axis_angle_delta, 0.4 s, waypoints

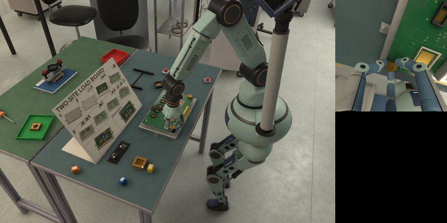R 321 242 48, -1 0 -100, -35 -94 0, 20, tips 0 -17 147, 17 9 146, -16 8 146. Base. Camera 160 1122 987, 15 -71 -68, -98 -21 1

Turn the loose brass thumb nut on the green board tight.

position: 0.1 -0.1 0.0; rotation: 0.01 0.00 1.00 31.1; gripper: 3.4; thumb: 0.0 -0.8 0.0; index: 0.5 0.3 0.0; middle: -0.5 0.4 0.0
base: 0.0 0.0 0.0
